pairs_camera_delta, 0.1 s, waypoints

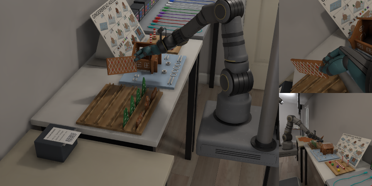R -19 -144 1712, -69 59 -41, -54 -4 84, 3, tips 13 32 104, 18 47 105, 3 47 105. Base. Camera 1734, -2 -86 -51

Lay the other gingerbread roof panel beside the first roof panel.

position x=+42 y=-37 z=+45 rotation rx=-10.4 ry=+15.3 rz=+5.3 grip=-3 thumb thumb_x=+1 thumb_y=+11 thumb_z=-4 index index_x=-1 index_y=-7 index_z=-3 middle middle_x=+0 middle_y=-3 middle_z=-1 | base forward=+0 left=+0 turn_left=+0.0
